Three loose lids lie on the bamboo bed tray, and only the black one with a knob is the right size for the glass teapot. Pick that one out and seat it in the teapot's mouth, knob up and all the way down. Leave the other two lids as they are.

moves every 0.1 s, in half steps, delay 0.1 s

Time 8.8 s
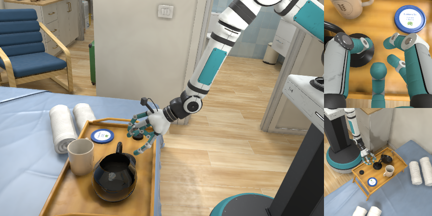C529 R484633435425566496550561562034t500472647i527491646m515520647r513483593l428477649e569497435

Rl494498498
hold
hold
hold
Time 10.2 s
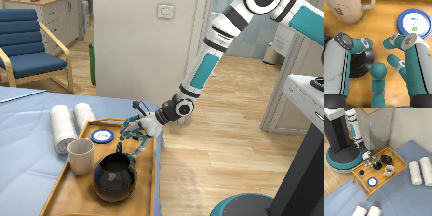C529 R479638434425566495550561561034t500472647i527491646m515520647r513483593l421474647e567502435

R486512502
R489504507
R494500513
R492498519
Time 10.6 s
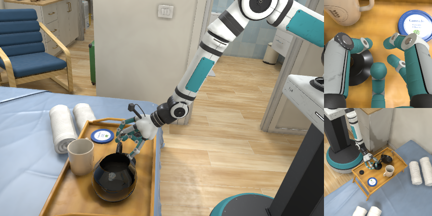C529 R475641435425566495550561561034t500472647i527491646m515520647r513483593l421474647e565507436

R488498524
R485498531
R482498535
R481498536
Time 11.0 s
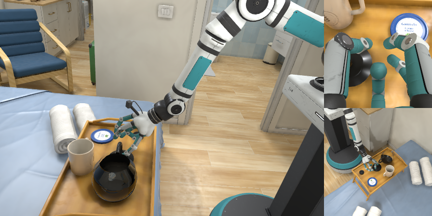C529 R472641441425566495550561561034t500472647i527491646m515520647r513483593l421474647e565508439

R481498536
R485498534
R487496528
R491496521
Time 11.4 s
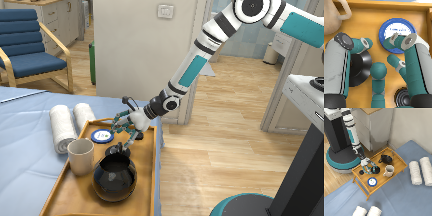C529 R468641448425566495550561561034t500472647i527491646m515520647r513483593l421474647e565510443

R494496513
R511488506
R524480499
R531474487
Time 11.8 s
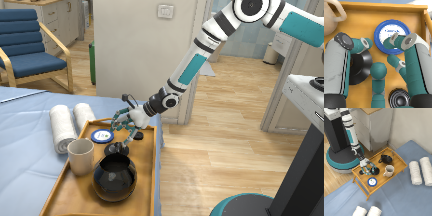C529 R468639450425566495550561561034t500472647i527491646m515520647r513483593l421474647e565510444

R534478474
R530488453
R526498439
R520506444
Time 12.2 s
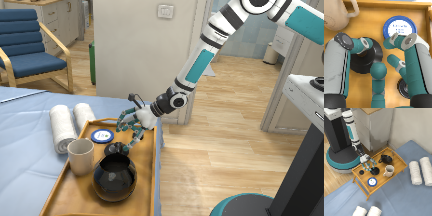C529 R475636440425566495549562561034t500472647i527491646m515520647r513483593l421474647e567503439

R514508460
R506506479
hold
hold
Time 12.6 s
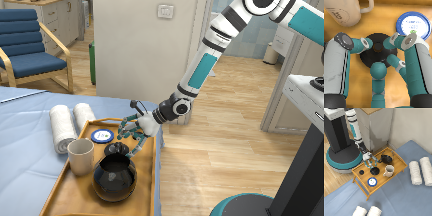C529 R477638435425566495550561561034t500472647i527491646m515520647r513483593l421474647e567503435

hold
Rl510503502
hold
Rl510503502
Rl510503502
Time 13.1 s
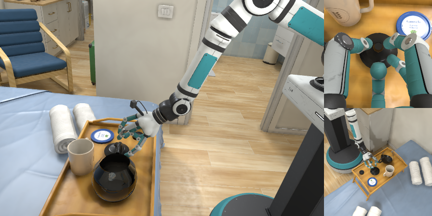C529 R477638435425566495550561561034t500471647i527491646m515520647r513483593l430477649e567503435

Rl510503501
Rl510503501
Rl510503501
Rl510503500
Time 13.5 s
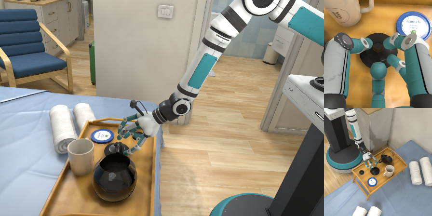C529 R477638435425566495550561561034t500472647i527491646m515520647r513483593l440480650e567503435

Rl510503500
Rl510503499
Rl509503499
Rl509503499
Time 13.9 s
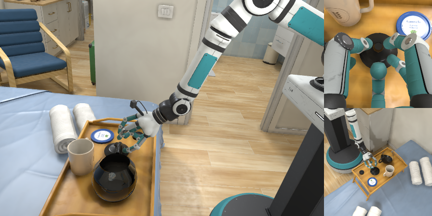C529 R477638435425566495550561561034t500472647i527491646m515520647r513483593l453485649e567503435

R500500500l508503499
R490512500l507503499
R480524499502502501500l506502499
R473526499l506502500
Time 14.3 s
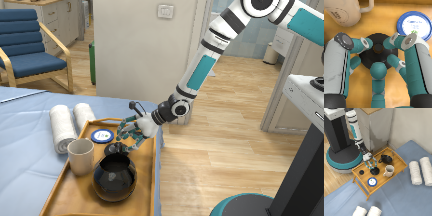C529 R475640435425566496550561561034t500472647i527491646m515520647r513483593l462488648e565507435

R474522500l506502500
R482514501l506502500
R487510500l506502499
R494504501l507502499
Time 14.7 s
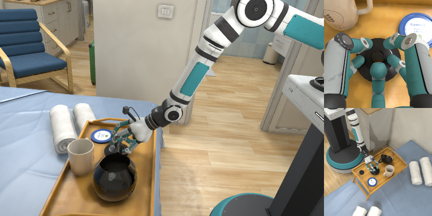C529 R470644434425565496550561561034t500472647i527491646m515520647r513483593l468490648e563511435

Rl507502499
Rl506502499
R502498501
Rm497497500l504501500
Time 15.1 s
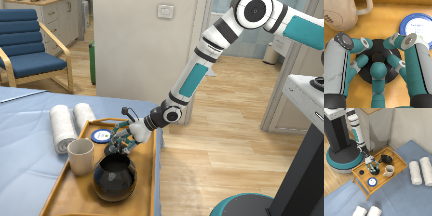C529 R470645434424565496550561561034t500472647i527491646m515520647r513483593l476492647e563513434

Rl504501500
Rm497497500l504501500
Rm498497500l504501500
Rm498496500l504501500
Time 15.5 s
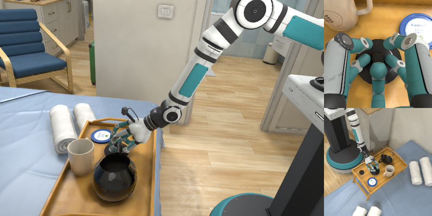C529 R470645434424565496550561561031t500472647i527491646m512517647r513483593l480493647e563513434

Rm498496500l504502500
Rm498497500l504502500
Rm497497500l504502500
Rm497497500
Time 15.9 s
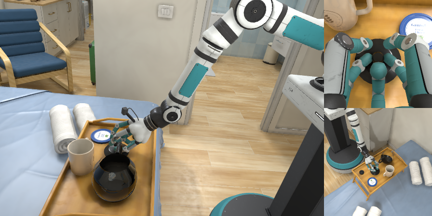C529 R470645434424565496550561561029t500472647i527491646m510514648r513483593l483495648e563513434

Rl504501500
hold
hold
R501488506l504502499
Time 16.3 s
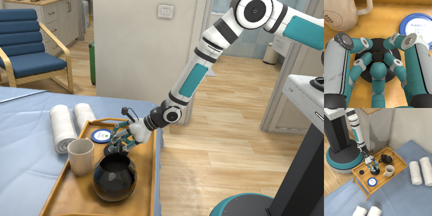C529 R470645434424565496550561561028t500472647i527491646m510514649r513483593l484494649e563513434

R501474511m497497499
R500458513
R500446513
R499432507
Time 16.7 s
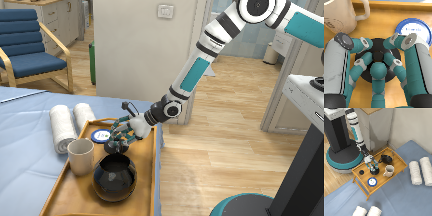C529 R469637437424565496550561561028t500472647i527491646m510513649r513483593l485494650e565506436

R502426501
R503434497
R502450494
R501472496
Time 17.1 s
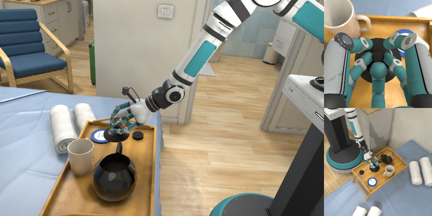C529 R469624436424565496550561561028t500472647i527491646m510513649r513483593l485495650e570496435

hold
hold
hold
R491478495
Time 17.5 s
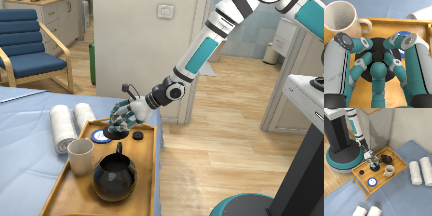C529 R469623436424565496550561561028t500472647i527491646m509513649r513483593l485495650e571495435

R481456482
R483438461
R493434438
R507438418
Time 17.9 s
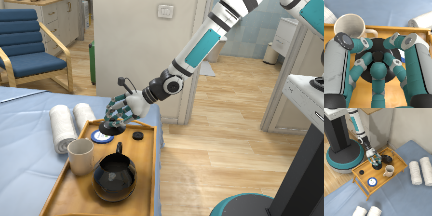C529 R466612428424565496550561561027t500472647i527491646m509513649r513483593l485495650e575489430

R519452410
R526468408
R527480409
R526488413
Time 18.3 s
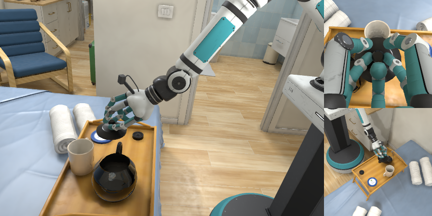C529 R470605410424565496550561561027t500472647i527491646m509513649r513483593l485495650e579483422

R526496420
R522506431
R519514441
R514522457
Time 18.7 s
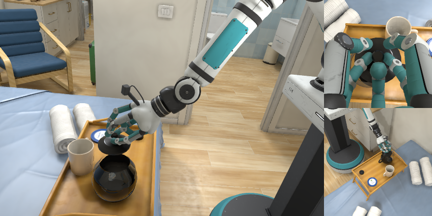C529 R475606392424565496550561561027t500472647i527491646m509513649r513483593l485495650e582483411

R509530473
R503532490
R503530497
R502522501
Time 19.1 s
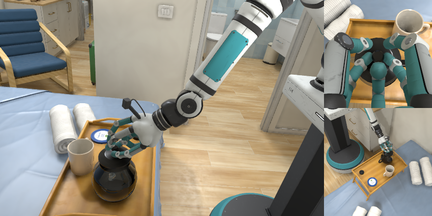C529 R476612388424565496550561561027t500472647i527491646m509513649r513483593l485495650e579486408

R503516503
hold
hold
R502498501
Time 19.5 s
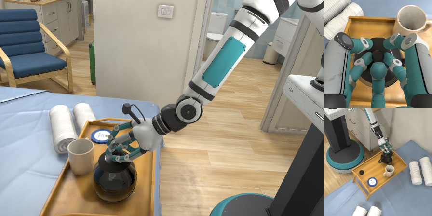C529 R476615388424565496550561561027t500472647i527491646m509512649r513483593l485495649e578489408

hold
Rt500492500i505499500m502503500l496499500
hold
Rt500491500i505499500m502503500
Rt500490500i506498500m502504500l496499500
Rt500489500i506498500m502504500l496499500
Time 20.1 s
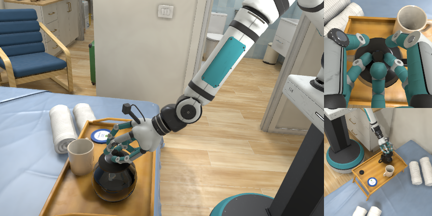C529 R476615388424565496550561561035t500462647i532490646m511515649r513483593l483494649e578489408

Rt500489500i506498501m502504500l496499500
Rt500490500i507498501m502504500l496499500
Ri507498501m502504500l496499500
Ri506498500m502504500l495499500
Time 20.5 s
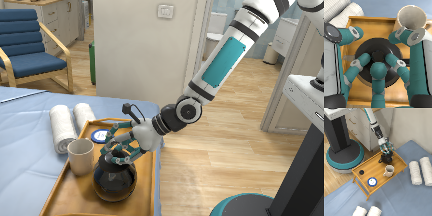C529 R476615388424565496550561561048t500448647i541487647m514518648r513483593l478492649e578489408

Ri506498500m502504500l494499501
Ri506498499m503505500l492498502
Ri506498500m503506501l490498503
Rm505507502l490498503
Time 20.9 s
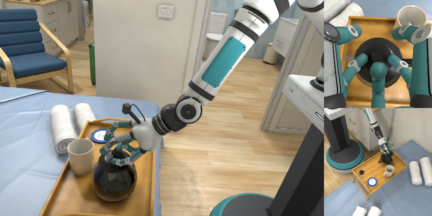C529 R476615388424565496550561561052t500447647i548485647m517523648r513483593l473490650e578489408

R503498503m505508502l490499502
R507492503m505508502l489500502
R513482503m505509502l490501502
R523466503m504506501l494500500
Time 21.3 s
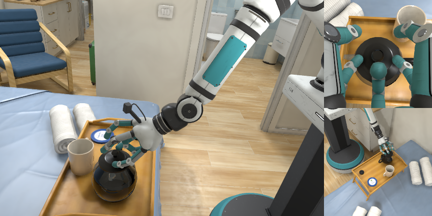C529 R477613388424565496550561561059t500447647i550484647m523532650r513483593l461489652e579487408

R533454504m502503499l496498499
R547446505m502502499l497497499
R559440504m502502499l497497499
R567438506m501501499l497498499
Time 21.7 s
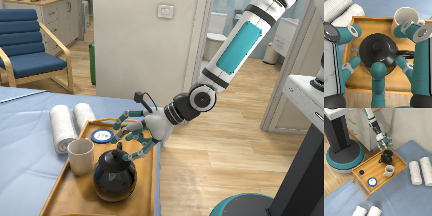C529 R487602389424565496549561562063t500447647i550484647m525535650r513483593l457486651e588476410

R569440507501500498500l498499499
R557450505m500499499l499500499
R543464504m499499499l501500499
R523482503m499499499
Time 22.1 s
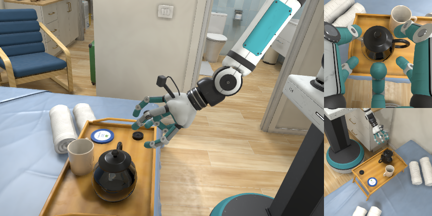C529 R499592389425566496550561562062t500447647i550484647m525535648r513483593l456486650e600466412

R509494502m499499499l502501499
Rm499499499l502501499
hold
Rl502501499
hold
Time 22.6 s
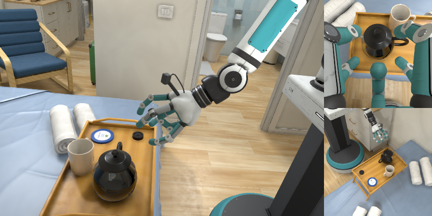C529 R500591389425566496550561562061t500447647i550484647m524533647r513483593l460487648e601466412

Rl502500498
R502496504
Rl501500499
hold
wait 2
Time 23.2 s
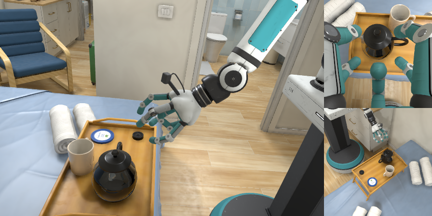C529 R500591390425566496550561562061t500447647i550484647m524533647r513483593l461487647e601465412

hold
hold
hold
hold
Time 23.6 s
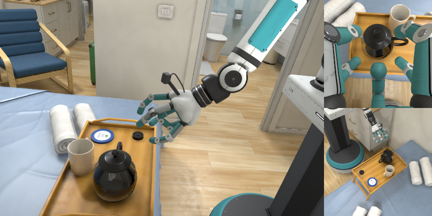C529 R500591390425566496550561562061t500447647i550484647m524533647r513483593l461487647e601465412

hold
hold
hold
hold
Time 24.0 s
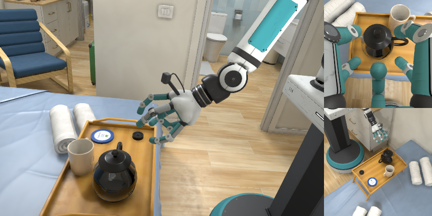C529 R500591390425566496550561562061t500447647i550484647m524533647r513483593l461487647e601465412

done
